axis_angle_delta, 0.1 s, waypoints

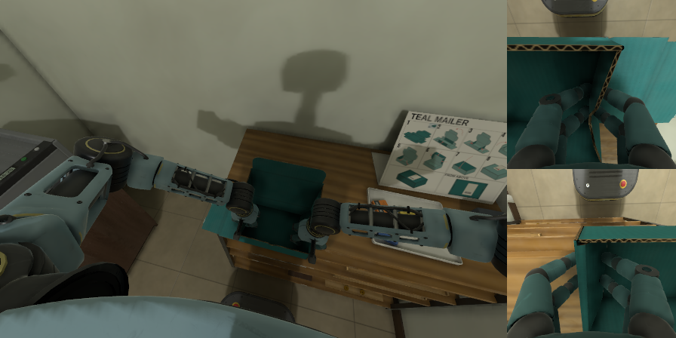R 363 -106 895, 7 0 -100, 2 100 1, 25, tips 19 -21 129, 19 21 130, -19 19 129, -19 -21 130. L 391 104 883, 16 -2 -99, 3 100 -1, 0, tips 18 9 130, 19 -5 130, -19 -6 130, -19 8 131. Base. Camera 126 18 1544, 59 14 -79, 23 -97 0

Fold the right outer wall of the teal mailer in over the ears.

right position: 0.0 -0.5 0.3; rotation: -0.89 -0.42 0.17 0.5; gripper: 0.3; thumb: 0.0 0.8 -0.1; index: 0.0 -1.3 -0.3; middle: 0.0 -1.5 -0.4; ring: 0.0 1.4 -0.3
left position: 0.0 -0.1 -0.2; rotation: -0.69 0.67 -0.29 0.2; thumb: 0.0 -1.0 -0.4; index: 0.0 1.4 -0.7; middle: 0.0 1.5 -0.7; ring: 0.0 -1.6 -0.8
base: 0.0 0.0 0.0
